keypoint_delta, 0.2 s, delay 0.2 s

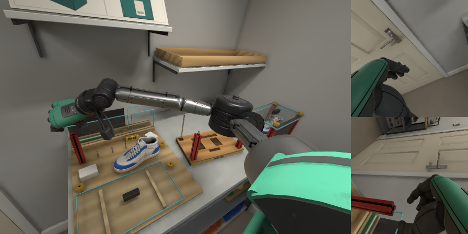R -320 311 393, -38 75 55, -84 -3 -54, 22, tips 15 21 124, 15 73 125, 6 44 74, -10 40 66, -21 39 60. L -469 121 7, 0 100 0, 66 0 -75, 96, tips 15 12 123, 21 -106 124, 4 -106 125, -13 -107 122, -28 -104 102. Base. Head -42 26. Camera 490, 5 52 85, 100 -9 0

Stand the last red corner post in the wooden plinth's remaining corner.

R498501498496499498504499503t500500500i500500500m500500500r500500500l500500500 L501499500 B500500500
